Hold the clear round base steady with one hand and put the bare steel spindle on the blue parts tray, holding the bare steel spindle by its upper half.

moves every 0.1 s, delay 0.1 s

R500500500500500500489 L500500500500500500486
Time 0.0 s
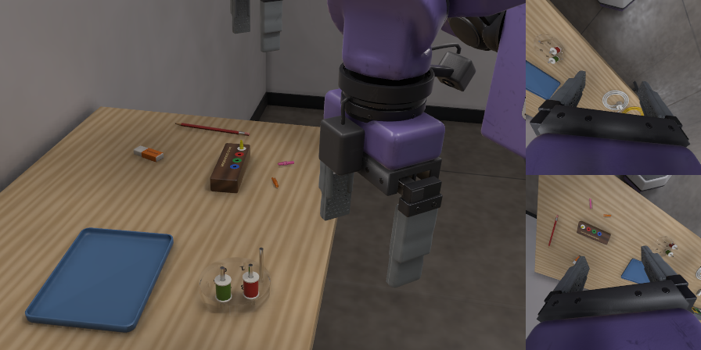C530 R497568466500600500543500410094e544546527 L522578352500600500543500410094e601497336

R500502497499498500500 L498501502
R501505492496496501488 L496503505501501501480
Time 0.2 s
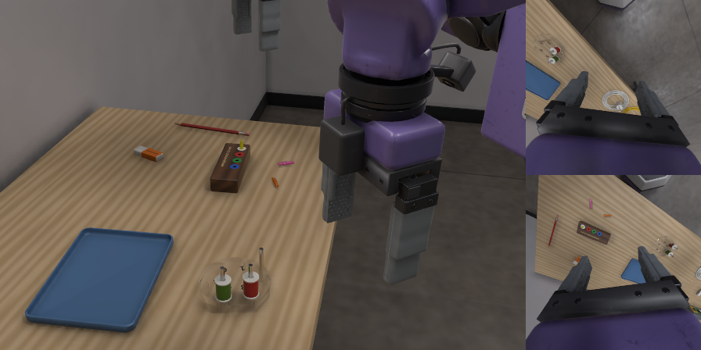C530 R497568466500600500543500410083e544546527 L522578352500600500543500410080e601497336

R502511484492493502500 L491506512502501502500
R502517477488489503488 L486510518503502503486
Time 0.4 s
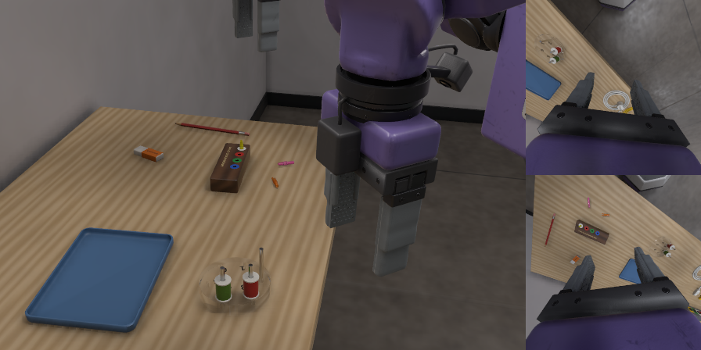C530 R497569465500600497546498411072e544546527 L522579353499600501543501410065e600497337

R502521471485486503500 L480513525504503504500
R502523469483484504489 L476516530506504505485
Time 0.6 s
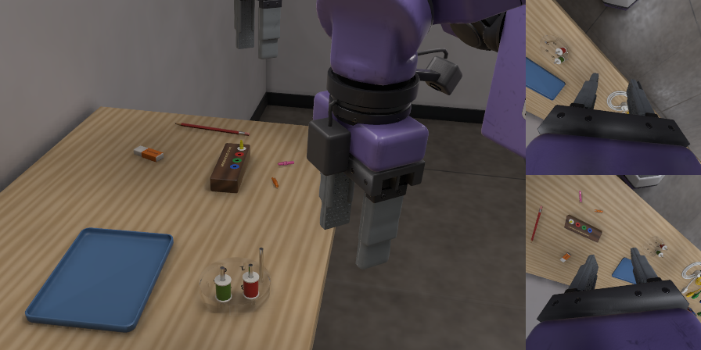C530 R497572461498600490552493415060e545548528 L519581356498600503542503409051e598498337

R503524467482484505500 L474518533506504506500
R503525467482484507489 L473519534506504506486
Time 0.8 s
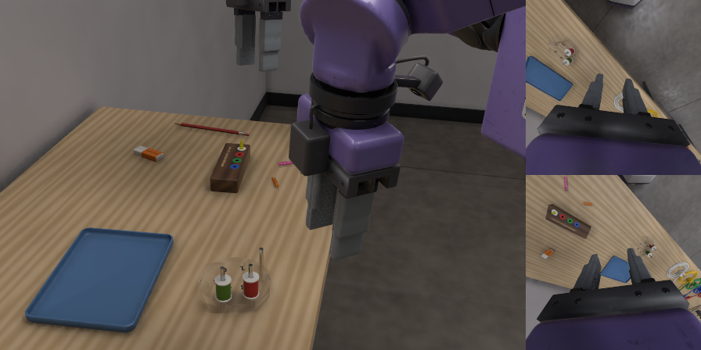C530 R497576455497598480560486421049e546550529 L515583361495600506539507408036e595500339

R504525467482484508500 L473520534506504506500
R503525468483485509489 L473520535506504506477
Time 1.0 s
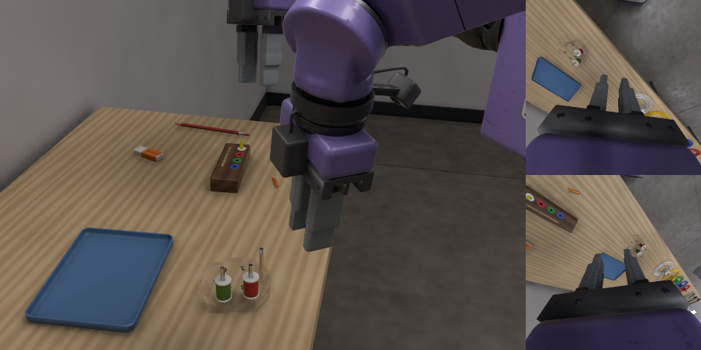C530 R498580449496595470568481429038e547553530 L510587367492599509537512408022e591502340

R503525468483485509500 L473521534506504506500
R503526468483485510493 L473521534506504507500
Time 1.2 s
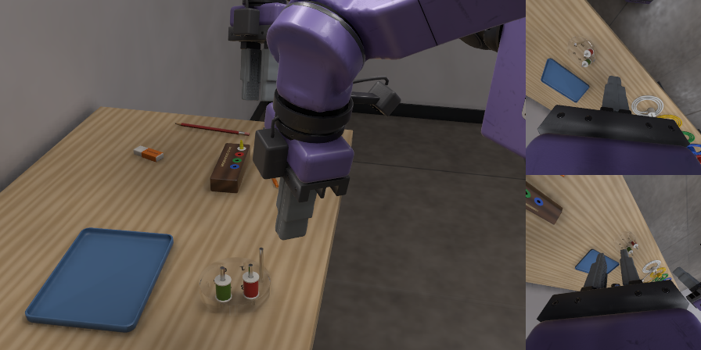C530 R498584444494592460575478437027e549556531 L505590373489599513535516408000e587506342

R503527469483485511500 L474522533506504507500e479524506
R503527469483486511500 L474523533506504507500e480525506
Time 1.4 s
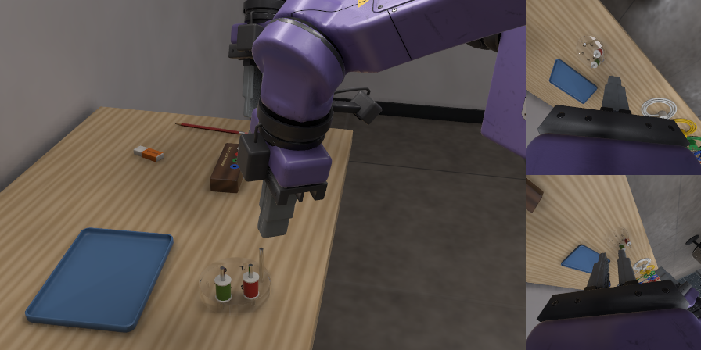C530 R499589438493587451582477447020e550558532 L501594379486598517532520407000e583509344

R503527470483487512500 L475524532506504507500
R503528471483487513500 L474524532506504507500
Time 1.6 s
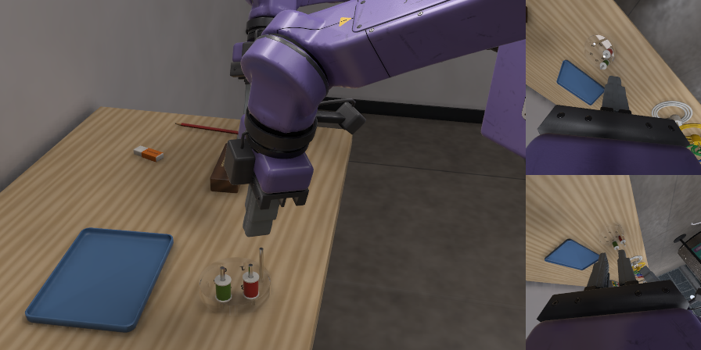C530 R499594433492581442587478456020e552560532 L496598385483596520529525407000e580514345

R502529472483488514500 L475526531506504507500
R502530473484488515500 L476527530506504507500
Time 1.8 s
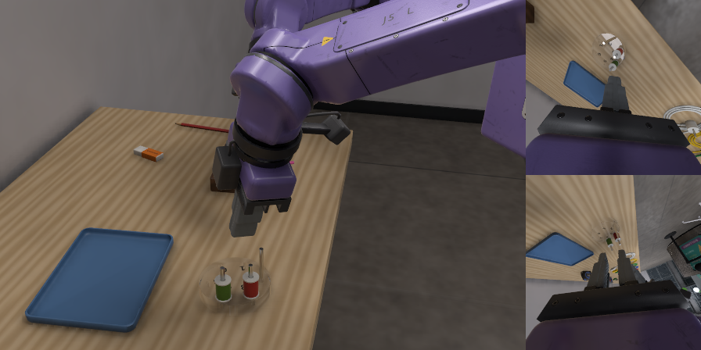C530 R499599428491574434592481465020e553561533 L492602390480595524525529408000e576519347

R502531473484489515500 L478528528506503507500
R503532474484489515500 L479528526505503507500
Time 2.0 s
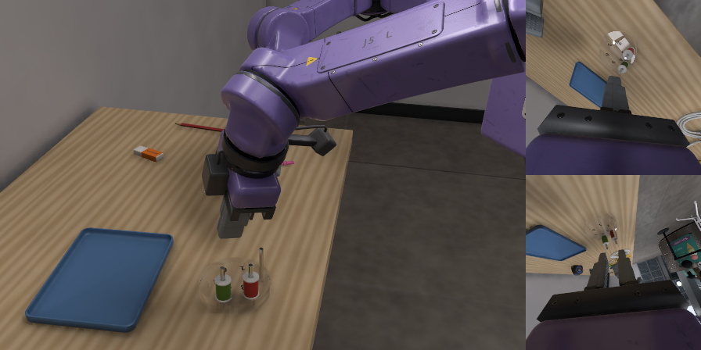C530 R500604423489567426595486473020e553562533 L488607396477593528522533408000e573524349

R503529479485491514500 L483525520504503506500
R501523486489494511500 L489519513503502504500
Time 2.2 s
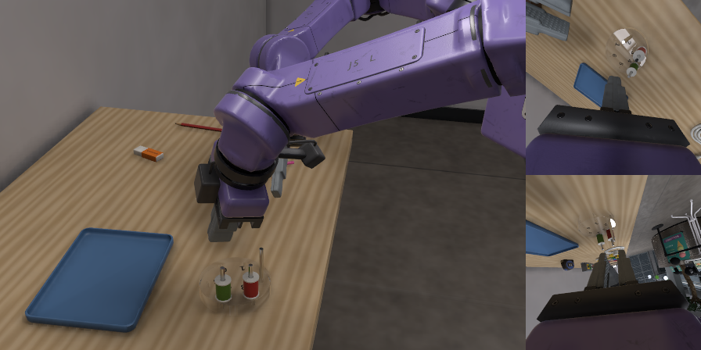C530 R500609418489559420598492481020e552561532 L484612400474592531519536409000e571529351

R500516493493497508500 L494512507
R500510497 L497506503501500502500
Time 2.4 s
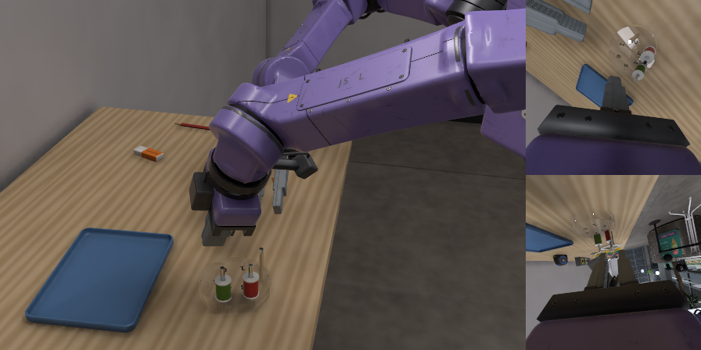C530 R500613416488552416599497485020e550560531 L482615402473590533517538409000e569534353

R500505499498500503500
R500502499 L500501500
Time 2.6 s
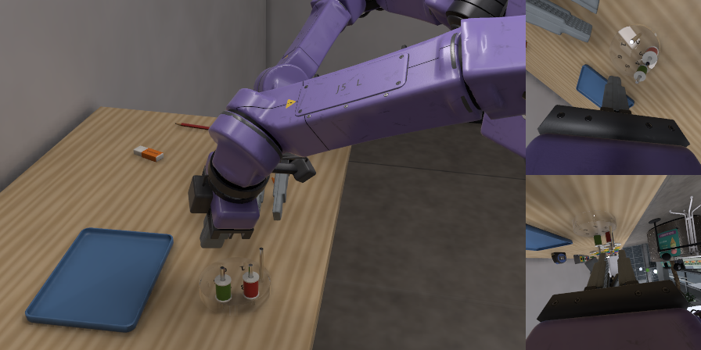C530 R500615416488551415599499485020e548559530 L482616403472590533517539409000e569535353

R500501499
hold
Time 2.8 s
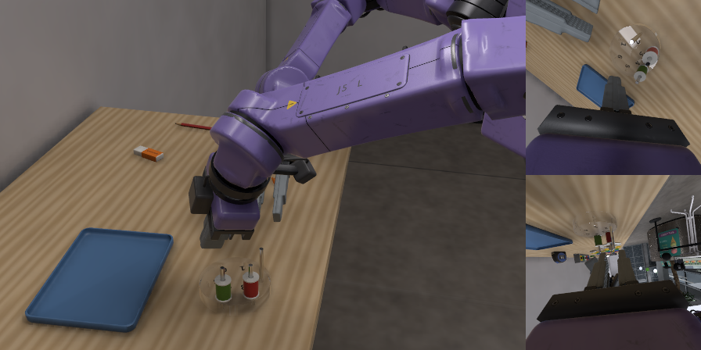C530 R500615416487550414599500485020e548559530 L482616403472590534517539409000e569535353

L500500500
hold
hold
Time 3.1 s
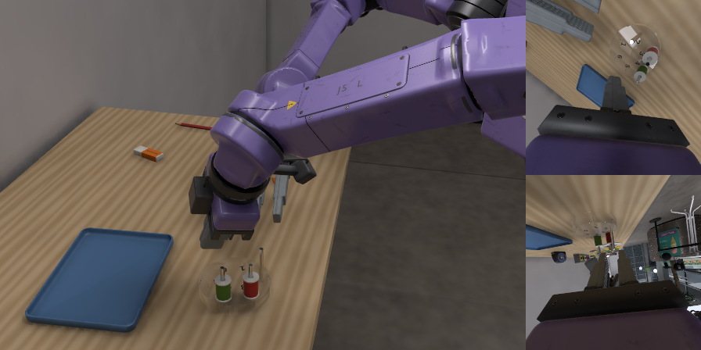C530 R500615416487550414599500485020e548559530 L482617403472590534517539409000e569535353

R499504494500499500500 L499508502
R498510488 L497517503
R497517481 L495527505
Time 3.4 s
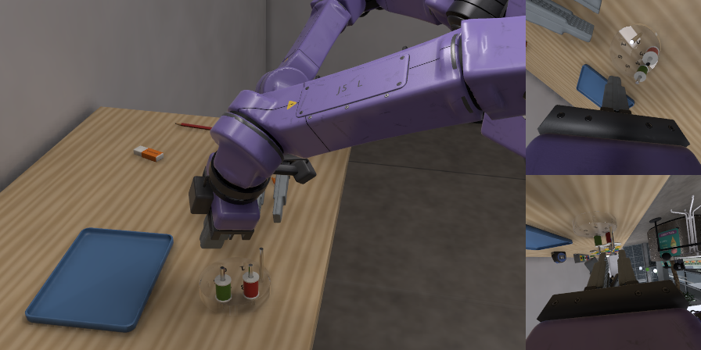C530 R500615415487550414599500485020e547558530 L482617403472590533517539409000e568535353

R496521478 L494531505e494530503
R497520478 L495530506
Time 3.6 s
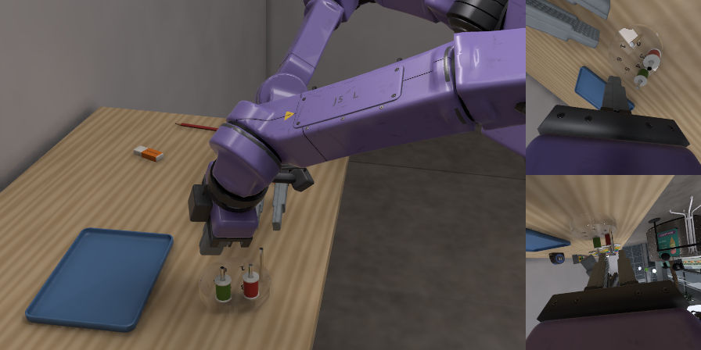C530 R500618412488550414599500486020e542554526 L481621404472590533517539409000e567539355

R498516481 L496525505
R499511486e489509490 L497517503e498519502
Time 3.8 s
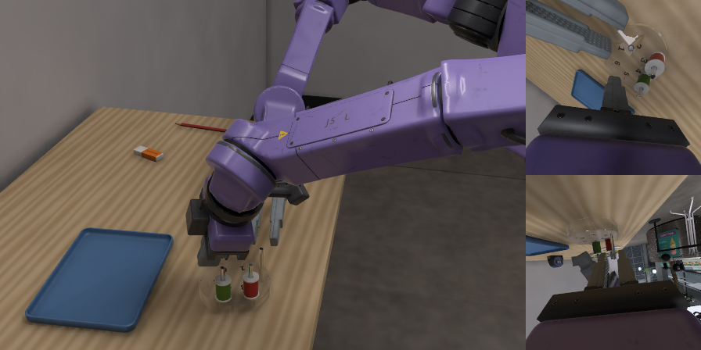C530 R499622408488550414599500486020e537554522 L480627405472590534517539409000e566545355

R499507492 L499511502e499514498
R500504496 L499506501e499509499
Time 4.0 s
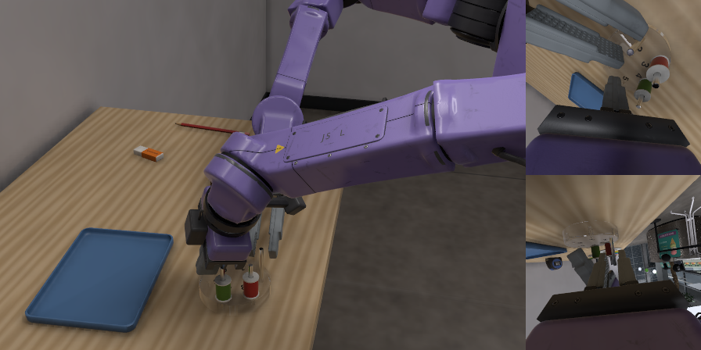C530 R499624405488550414599500486020e534555520 L480631406472590534517539409000e566548356

hold
hold
